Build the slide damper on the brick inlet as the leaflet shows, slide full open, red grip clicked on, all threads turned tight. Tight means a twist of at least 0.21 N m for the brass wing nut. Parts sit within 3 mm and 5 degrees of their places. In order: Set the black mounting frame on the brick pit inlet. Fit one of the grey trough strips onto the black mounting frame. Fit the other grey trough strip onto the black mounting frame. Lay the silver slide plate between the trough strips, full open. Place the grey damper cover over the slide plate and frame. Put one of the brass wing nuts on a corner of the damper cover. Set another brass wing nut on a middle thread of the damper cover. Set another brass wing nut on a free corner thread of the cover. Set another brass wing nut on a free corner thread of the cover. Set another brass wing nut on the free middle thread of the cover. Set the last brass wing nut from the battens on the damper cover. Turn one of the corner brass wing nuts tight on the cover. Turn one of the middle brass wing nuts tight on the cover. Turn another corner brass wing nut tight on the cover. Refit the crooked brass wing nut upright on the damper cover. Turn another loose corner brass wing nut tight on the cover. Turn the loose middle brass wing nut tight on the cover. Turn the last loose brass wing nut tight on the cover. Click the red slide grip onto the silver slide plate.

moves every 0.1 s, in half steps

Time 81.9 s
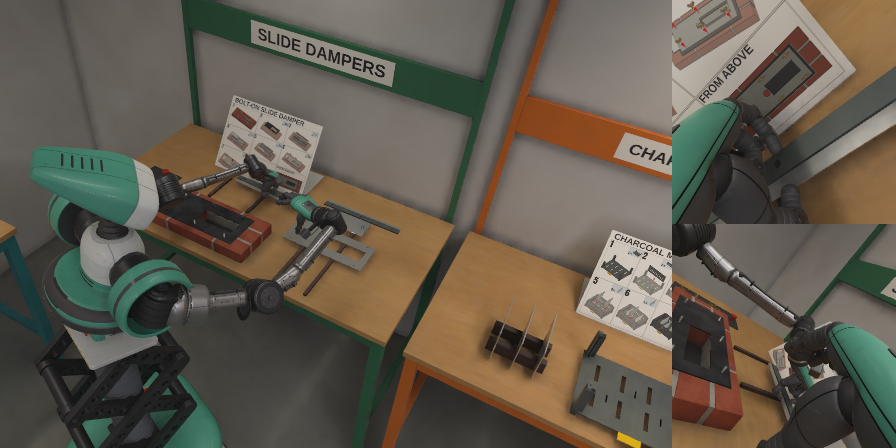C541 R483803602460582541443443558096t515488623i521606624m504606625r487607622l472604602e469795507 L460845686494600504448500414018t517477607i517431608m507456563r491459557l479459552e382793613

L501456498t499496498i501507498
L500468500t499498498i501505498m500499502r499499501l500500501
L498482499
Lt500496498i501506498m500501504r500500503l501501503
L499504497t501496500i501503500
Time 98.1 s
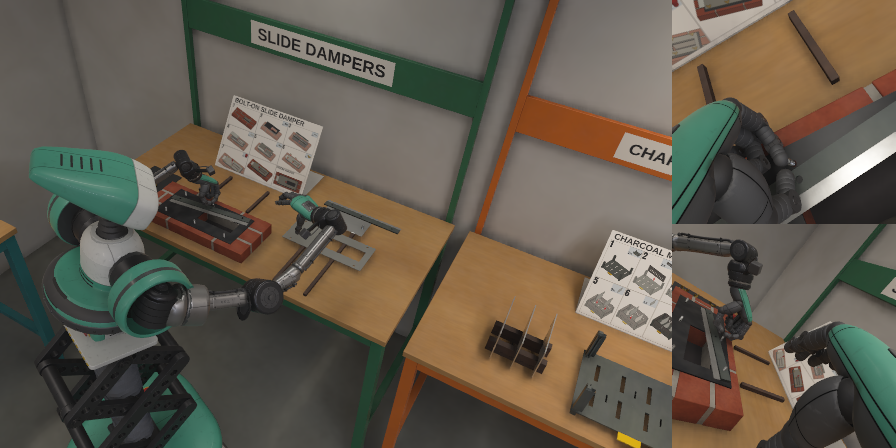C541 R483803602460582541443443558096t515488623i521606624m504606625r487607622l472604602e469795507 L408836652508595469453477415000t518463607i519445607m507456574r490459566l479461560e323820611

Lt500497500
L500506494t500497500i500503500
L500510494t500496500
L501516492t500495500
L499520491t500498498i500502500m500500499l500500499
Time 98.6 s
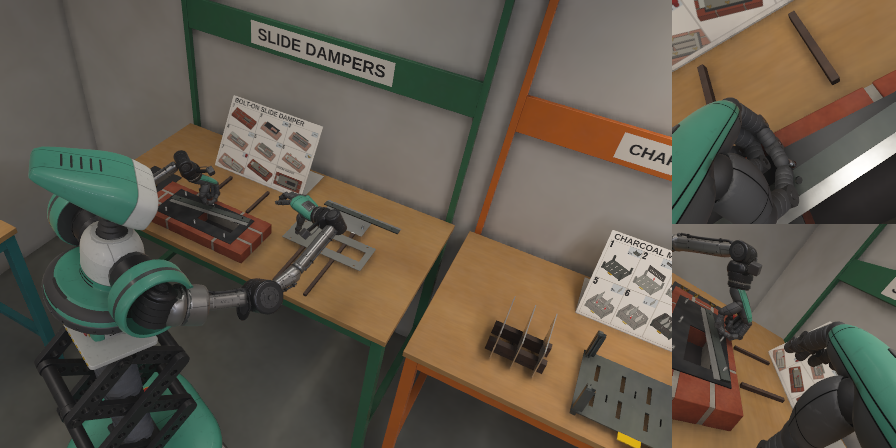C541 R483803602460582541442443558096t515488623i521606624m504606625r487607622l472604602e469794507 L408836652509595470453477415000t517460607i519448606m507456574r490459566l479461560e323820611

L500498500500500500500m500500497r500500497l500499498
Ll501500497
Lm500500497r500500497l501500497
Lm500500497r500500497l500499498
Lr500499498
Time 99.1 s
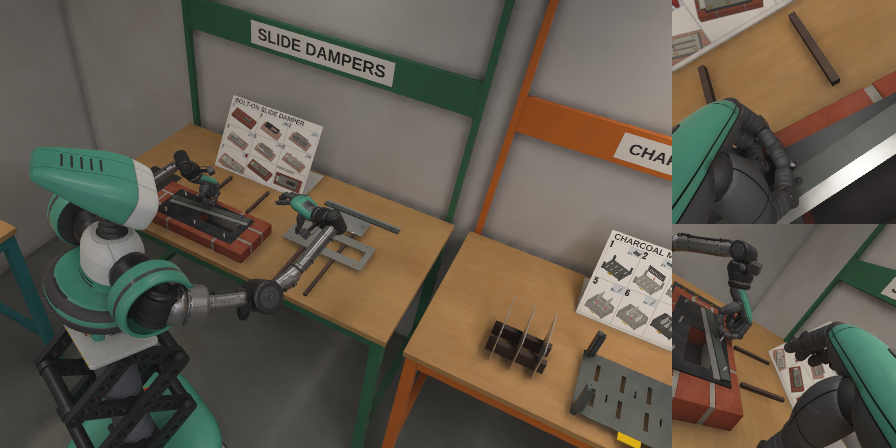C541 R483803602460582541443443558096t515488623i521606624m504606625r487607622l472604602e469795507 L409836652509595470453477415000t517460606i519449607m507456570r490459562l479460556e323820611

Lm500500498l500499499
hold
L499498497r500500499
L499494496499500502500
L500492494
L501490496
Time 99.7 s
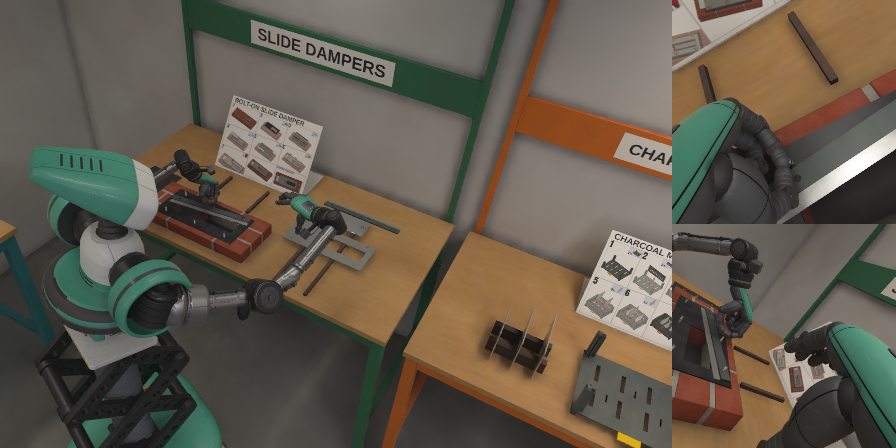C541 R483803602460582541443443558096t515488623i521606624m504606625r487607622l472604602e469795507 L408835651508595470454477415000t517460606i519449607m507456568r490459561l479460555e323819611

hold
hold
L498496499
L496486499t500501500i500498500r500500501
L489474501504500501500t499509502i498488501m499500502r500500502l500500502
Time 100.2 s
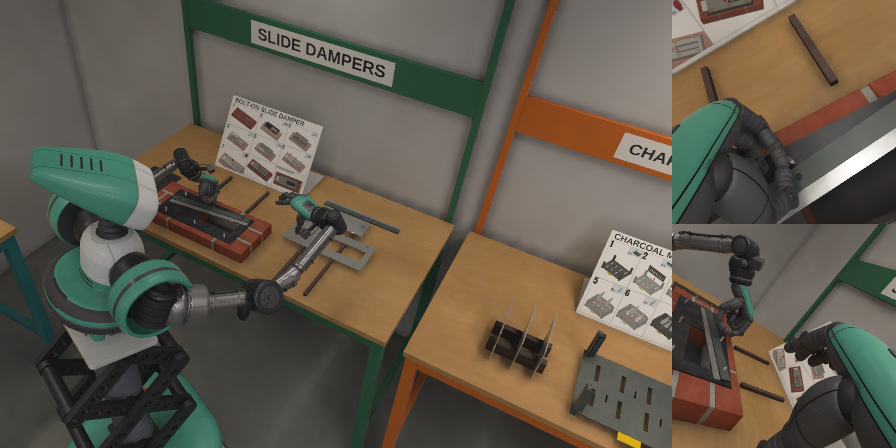C541 R483803602460582541443443558096t515488623i521606624m504606625r487607622l472604602e469795507 L408833651508595470454477415000t517461606i519447607m507456569r490459561l479460555e323819612

L473476504511496504500t498518502i497478501m499500505r500499503l501502503
L456486504517492506500t498520500i497478500m500500505r500499503l500501504
L447492505521492507500t499514500r500500502
L445494506523492508500t500507499
L447494505523492508500m500500501r500501501
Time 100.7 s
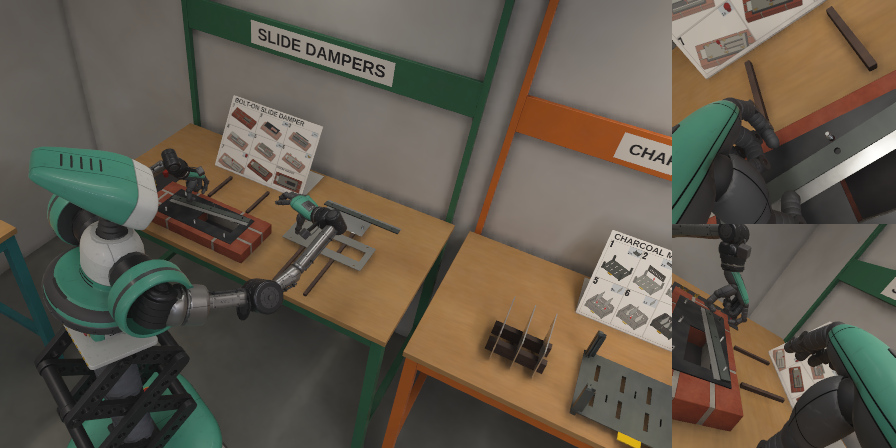C541 R483803602460582541443443558096t515488623i521606624m504606625r487607622l472604602e469795507 L396830653504599487460490409028t516483607i516423608m507456574r490459565l478461559e313817610

L450496504523492508500
L456496504519494507500r500501501
L467496503513496505500
L482498502508498503500
hold
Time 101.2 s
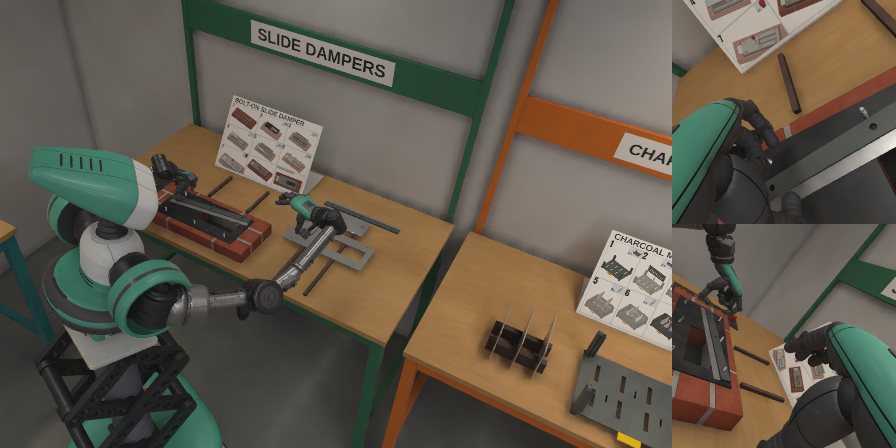C541 R483803602460582541443443558096t515488623i521606624m504606625r487607622l472604602e469795507 L387829654500600500464500407028t516483607i516423608m506456574r490460566l478461560e304815606

hold
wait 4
L500502500
hold
hold
hold
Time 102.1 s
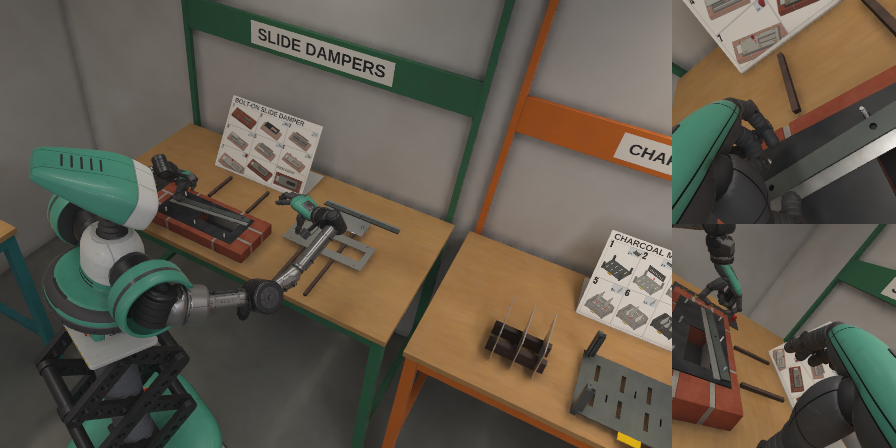C541 R483803602460582541443443558096t515488623i521606624m504606625r487607622l472604602e469795507 L387829655500600500464500407028t516483607i516423608m506456574r490460566l478461560e304815606

L501510498
L501520498
L503530499
L503532499
L501530498
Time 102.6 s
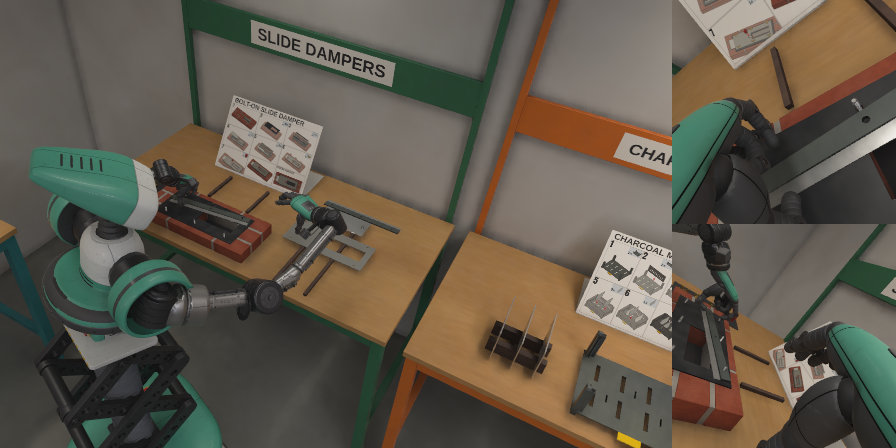C541 R483803602460582541443443558096t515488623i521606624m504606625r487607622l472604602e469795507 L388835654500600500464500407028t516483607i516423608m506456574r490460566l478461560e304817604

L501524498
L501520498
L500518500
L500512500
hold
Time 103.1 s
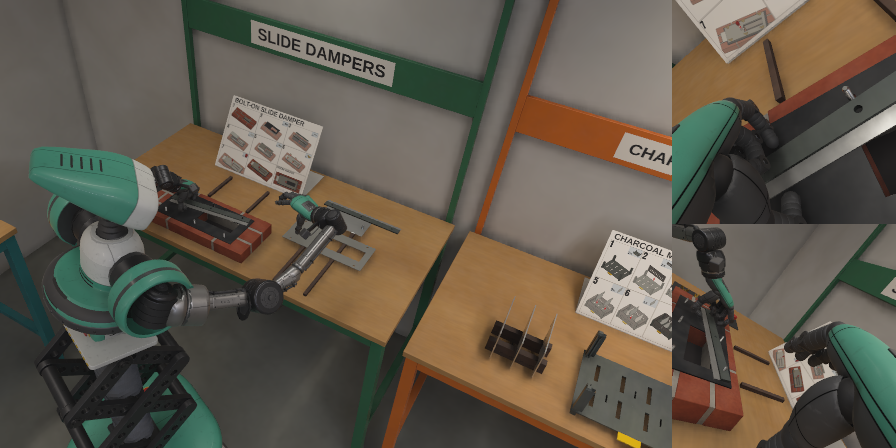C541 R483803602460582541442443558096t515488623i521606624m504606625r487607622l472604602e469795507 L388840654500600500465500407028t516483607i516423607m506456574r490460566l478461560e303818602

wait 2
L500506500
Lt501500499
L498508499
hold
Li500500501
L500508500
Lt500501500
hold
Lt500496500i500505501
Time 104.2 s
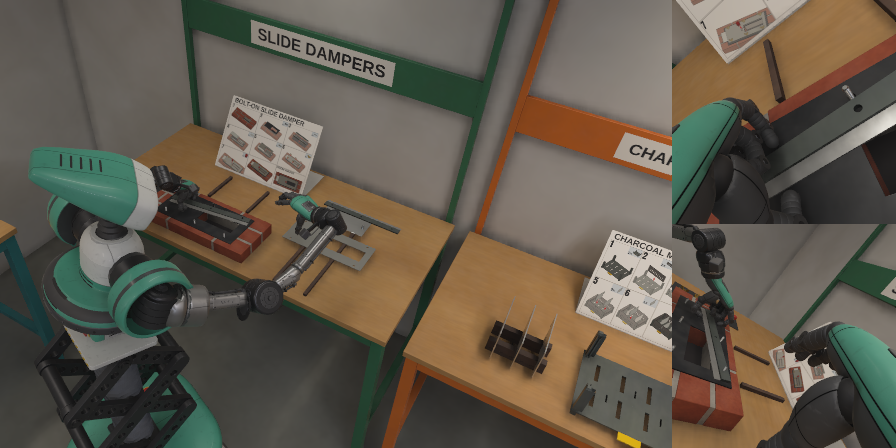C541 R483803602460582541442443558096t515488623i521606624m504606625r487607622l472604602e469795507 L388840654500600501464501407027t516482606i516423607m506456574r490460566l478461560e303818602

hold
hold
Lt501497500i501505500
L499510497
Li501504501
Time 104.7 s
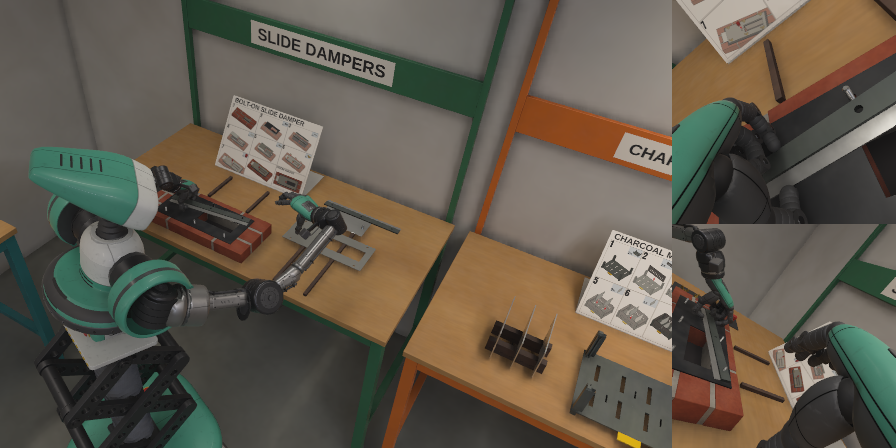C541 R483803602460582541443443558096t515488623i521606624m504606625r487607622l472604602e469795507 L388840654500600501465501406021t516478606i517429607m506456574r490460566l478461560e303818602

Lt501498501i500499501
Lt500499500i500501500
Lt501493498i501507498m500500497r500500498l501500498
Lt501488497i502513496r500500497
Lt501486496i502514495m500500497l501500497
Lt501485496i502515495m500500497r500500497
Lm500500497r500500497l500500498
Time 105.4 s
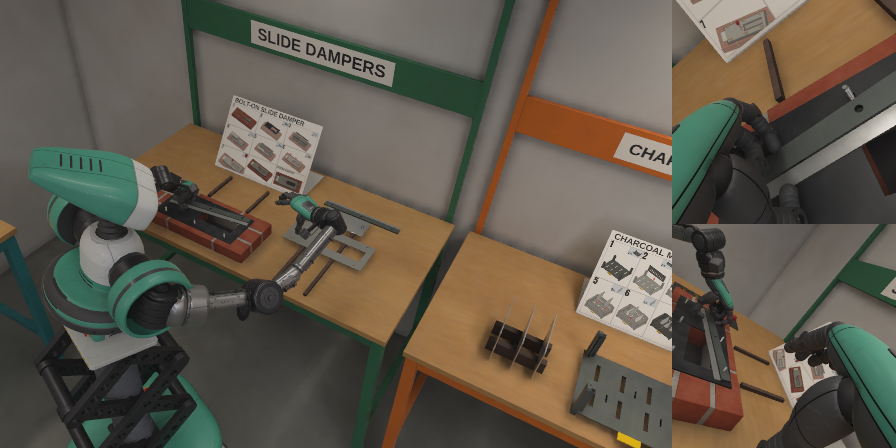C541 R483803602460582541442443558096t515488623i521606624m504606625r487607622l472604602e469795507 L388840654500600501465501406019t516477606i517430607m506456571r490460562l479461557e303818602

Lm500500497l500500498
Li503515494m500500497r500500497l500499498
L500502500t501487496i502513495m500500497l501499498
Lt501488497i502512496m500500497r500499497l500499498
L500500500t501490497i501511497m500500497l500499498
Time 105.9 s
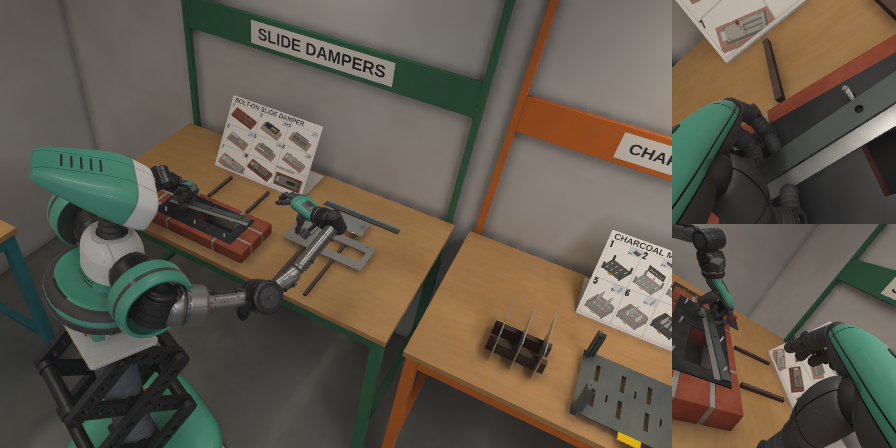C541 R483803602460582541443443558096t515488623i521606624m504606625r487607622l472604602e469795507 L388840654500600500465500406019t516477606i517430607m507456566r491460559l479460553e303818602

L498496499i501510497
L498494499t501491497m500499498r499499499l500499498
L498490499i502509497r499499499
hold
L500492500i501508497r500499499
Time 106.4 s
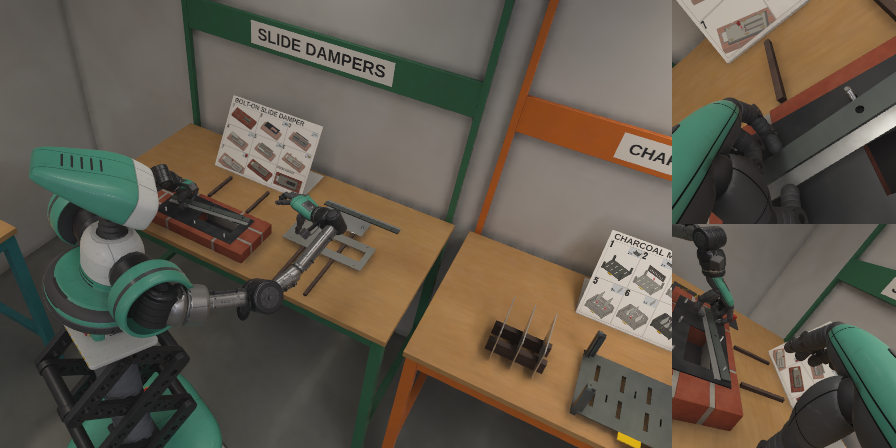C541 R483803602460582541442443558096t515488623i521606624m504606625r487607622l472604602e469795507 L388839654500600500464500407019t517477607i518431608m507455563r490458556l478458551e303818602

Lt500492497
Lr500499499
hold
L500494500
L501490498501500503500
L501488498502500505500
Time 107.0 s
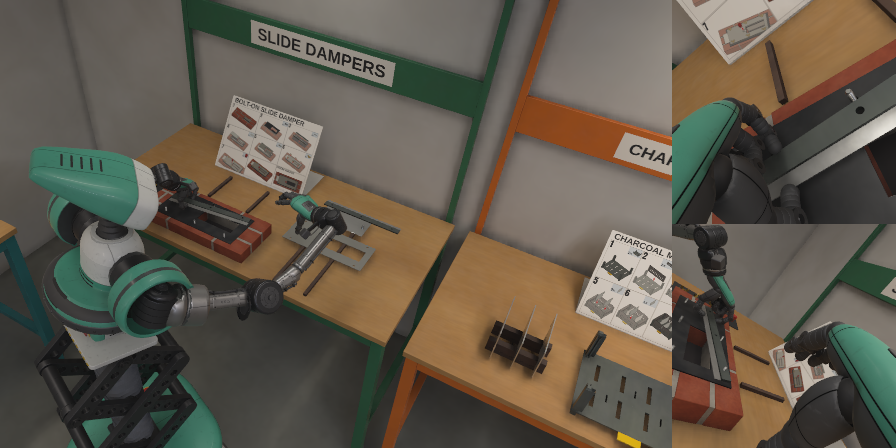C541 R483803602460582541443443558096t515488623i521606624m504606625r487607622l472604602e469795507 L388838654499600500464500407019t517477607i517431608m507455563r490457556l478458551e303818603

L501488498502500505500
L500484500502500505500
L500484500502500505500
L500486500502500505500
L502486501502500505500
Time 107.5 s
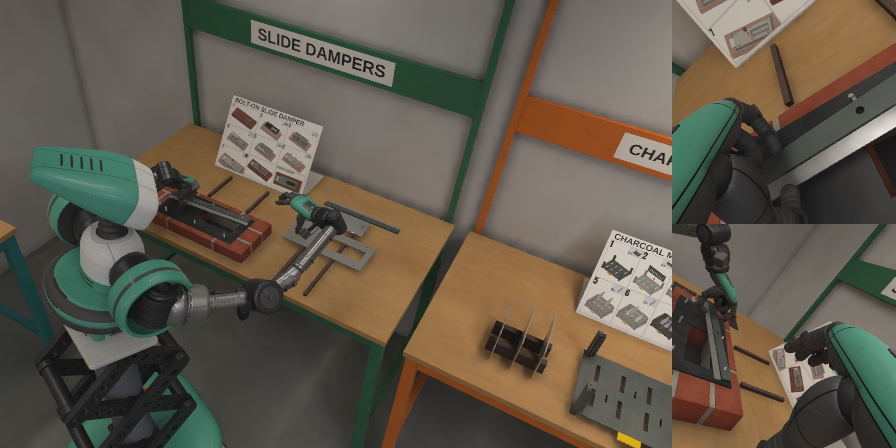C541 R483803602460582541443443558096t515488623i521606624m504606625r487607622l472604602e469795507 L388835654494600503464501407019t517477607i517431608m507455563r490457556l478458551e305816606

L503486499502500505500
L502486501501500504500
L500486500501500504500
L500488500501500504500
hold
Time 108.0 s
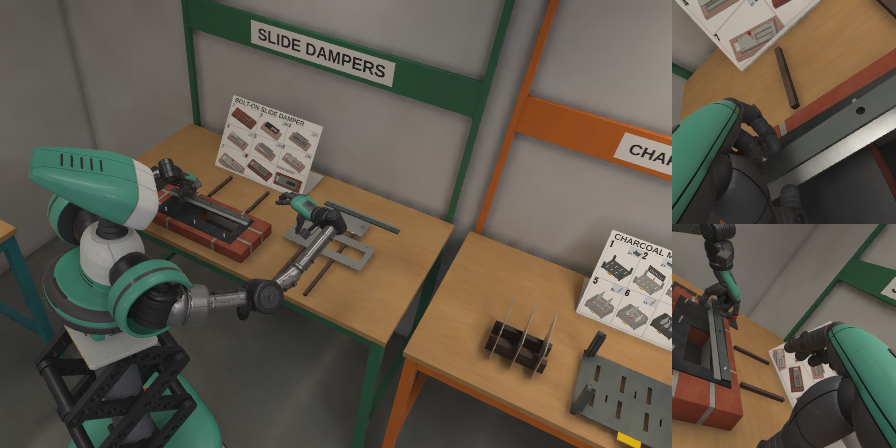C541 R483803602460582541443443558096t515488623i521606624m504606625r487607622l472604602e469795507 L388832655490599504464500407019t517477607i517431608m507455563r490457556l478458551e307815608

hold
L501498503500502500500
L502498505500504500500
L505498510500508500500
L506498515501510498500
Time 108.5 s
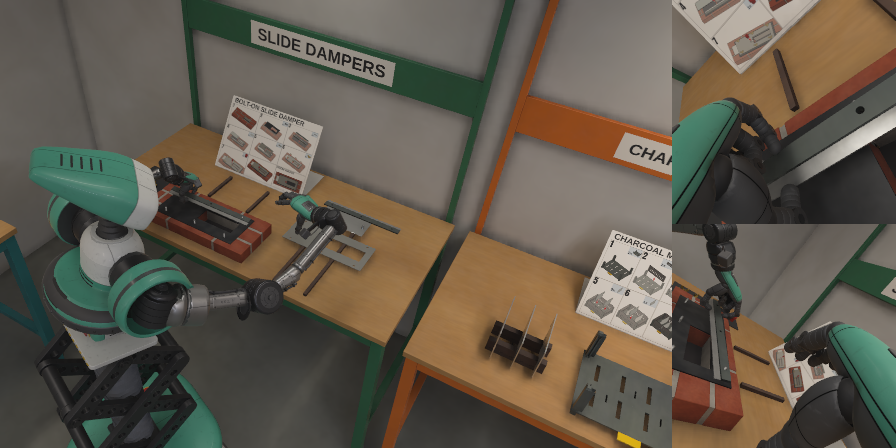C541 R483803602460582541442443558096t515488623i521606624m504606625r487607622l472604602e469795507 L389832656490599504462500408019t517477607i517431608m507455563r490457556l478458551e307814609

L507498517501510498500
L507498517500510500500
L507496517500510500500
L507498515500510500500
L507498511
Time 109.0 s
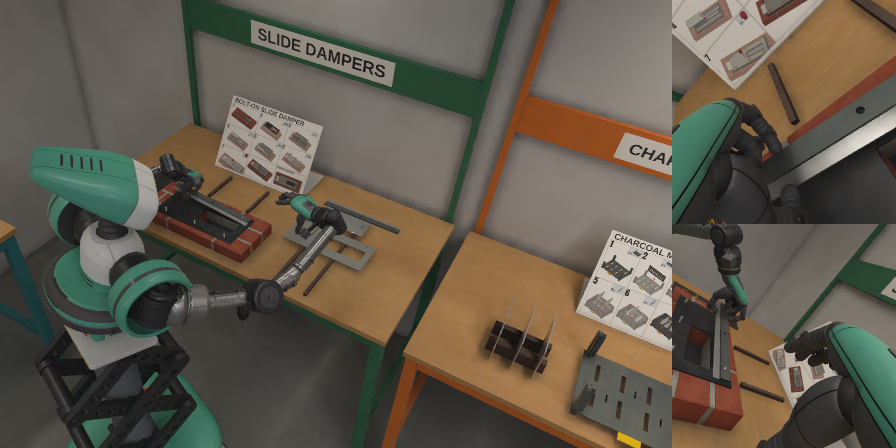C541 R483803602460582541443443558096t515488623i521606624m504606625r487607622l472604602e469795507 L390832661490599505453500412019t517477607i517431608m507455563r490457556l478458551e307813610

L504498508500504500500
hold
hold
hold
L500498500501500498500
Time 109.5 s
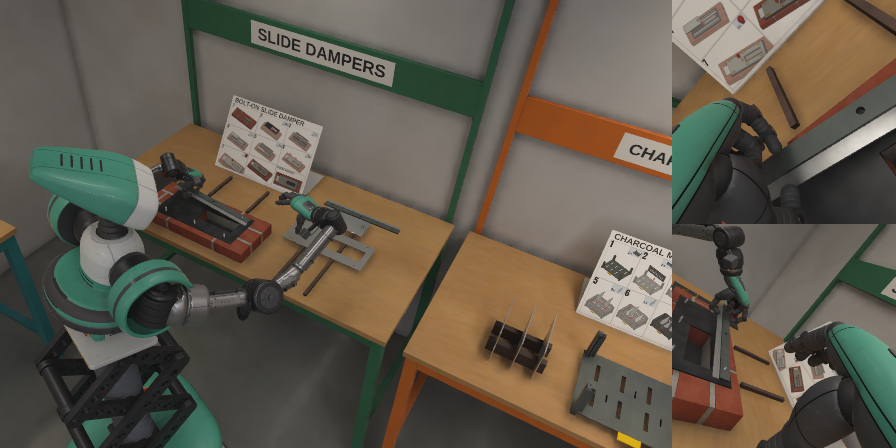C541 R483803602460582541443443558096t515488623i521606624m504606625r487607622l472604602e469795507 L391832662491599505452500413019t517477607i517431608m507455563r490457556l478458551e308813611

L500502500
L498506499499500497500
L498508499498500495500
L500508500498500495500
L498510499498500495500
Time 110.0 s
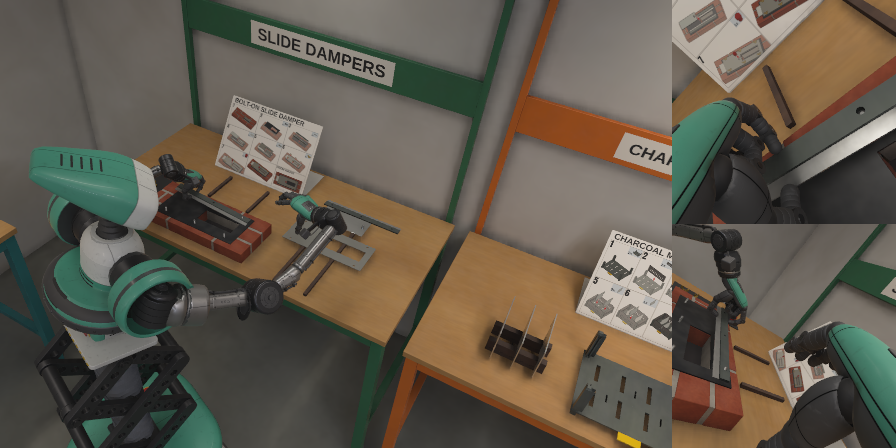C541 R483803602460582541443443558096t515488623i521606624m504606625r487607622l472604602e469795507 L391834662494600504451500413019t517477607i517431608m507455563r490457556l478458551e307814609

L498508499498500495500
L498508499498500495500
L500508500498500495500t499492496
L500510500
L500498500500500500500
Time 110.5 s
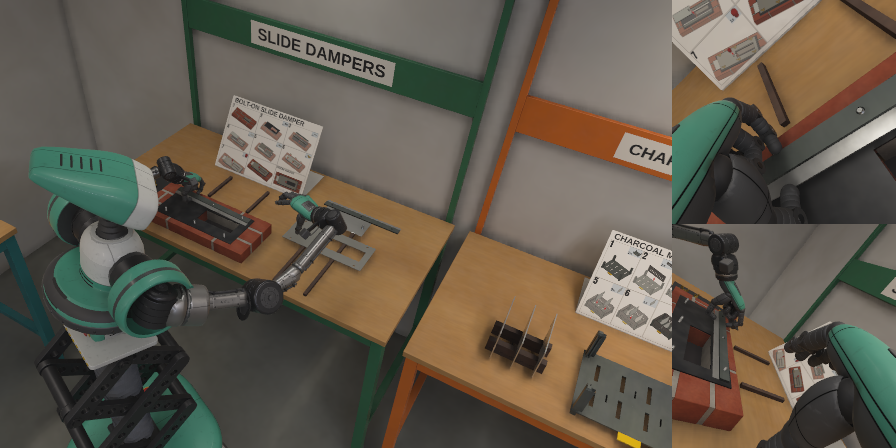C541 R483803602460582541443443558096t515488623i521606624m504606625r487607622l472604602e469795507 L391837662498600502451500413019t517477607i517431608m507455563r490457556l478458551e306816607

L500494500500500500500
hold
hold
hold
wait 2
L498500499499500497500
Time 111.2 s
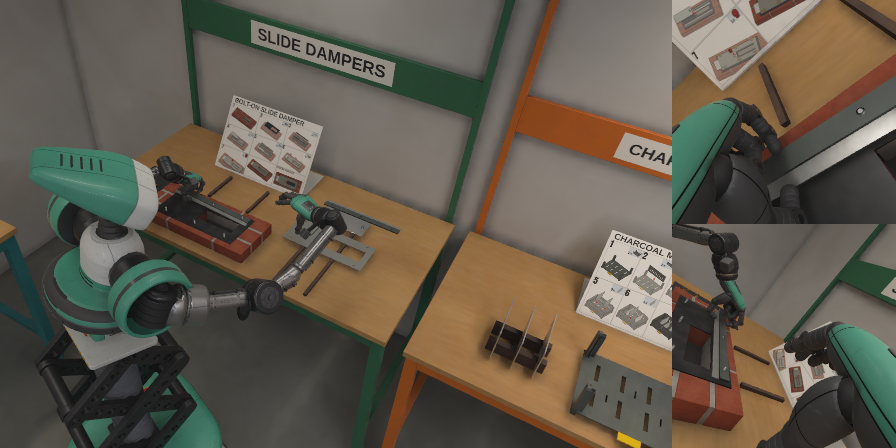C541 R483803602460582541443443558096t515488623i521606624m504606625r487607622l472604602e469795507 L391837662498600502451501413019t516477607i517431608m507455563r490457556l478458551e306816607

L498502499498500495500
L498506499498502495500
L500508500497502497500
L500508500497500497500
L500506500
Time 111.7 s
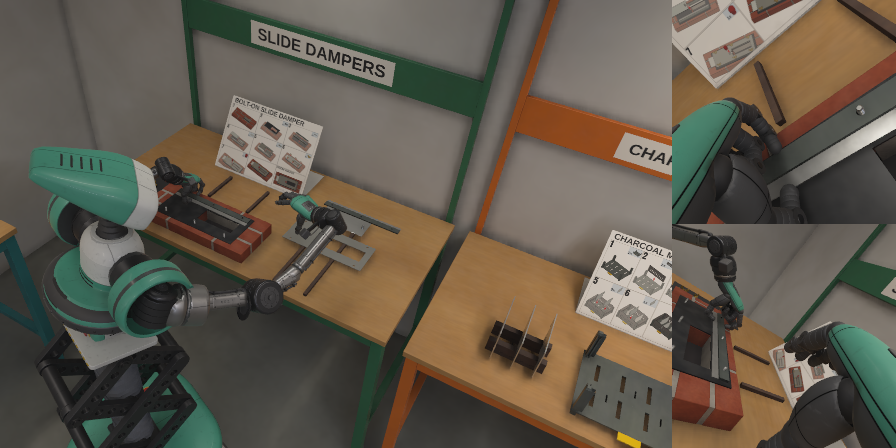C541 R483803602460582541443443558096t515488623i521606624m504606625r487607622l472604602e469795507 L391839662502600499451500413019t516477607i517431608m507455563r490457556l478458551e305817605

L498504499499500497500
hold
L500498500
hold
Li502507497
L500500500t500496499i501504499
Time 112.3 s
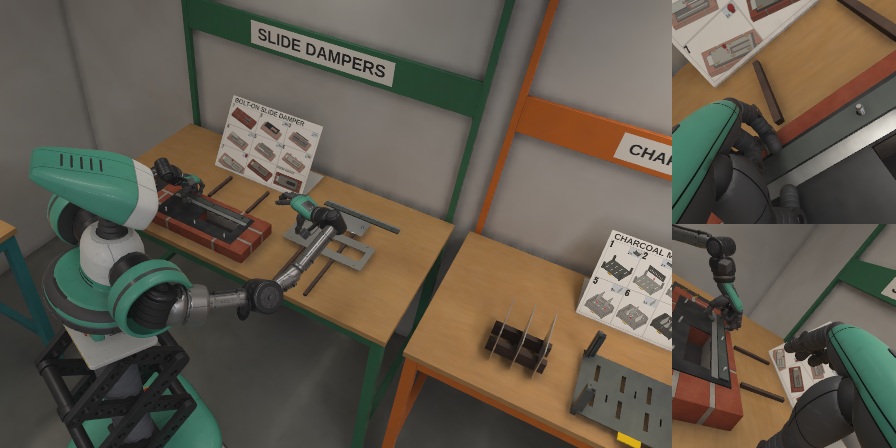C541 R483803602460582541442443558096t515488623i521606624m504606625r487607622l472604602e469795507 L391839662503600499451500413019t516477607i517431608m507455563r490457556l478458551e305817604

Lt500501500i499500500
Li500499500
Lt500502500i500498500
Lt500503500i500497500
Lt499504500i499496500m500500501r500500501
Lt499504500i499494500m500501505r500501502l500501501
